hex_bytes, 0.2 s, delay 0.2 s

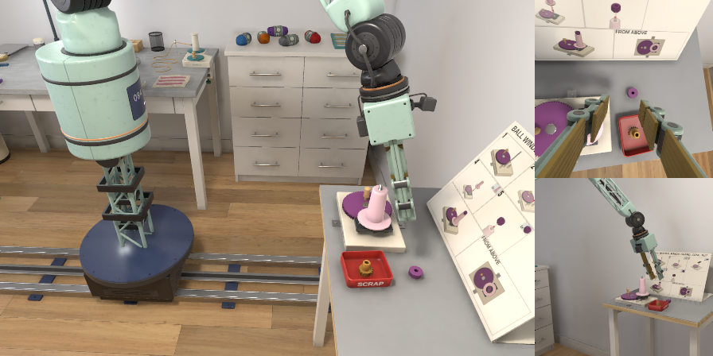R 292 509 633, 29 94 -20, -24 -13 -96, 54. Camera 1457, 0 58 82, 100 0 0

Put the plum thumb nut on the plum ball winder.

85187E90088C6DE746B54
